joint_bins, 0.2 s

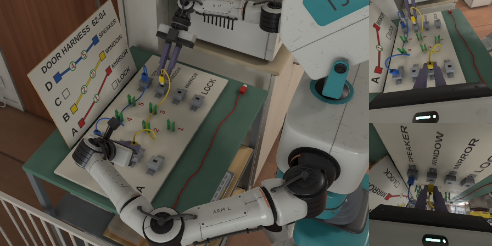R joints 81 32 -81 40 -53 81 -86, 625 -187 80, 2 70 -71, -100 2 0, 19. L joints 79 42 -82 69 -55 70 -74, 562 137 78, -1 -71 -70, -100 2 0, 19. Torso joints 320. Base. Camera 54 825 1144, 29 -59 -75, -90 -43 0

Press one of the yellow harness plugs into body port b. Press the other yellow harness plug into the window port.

127 124 129 119 129 132 123 0 128 128 128 127 128 128 127 0 128 128 128 128
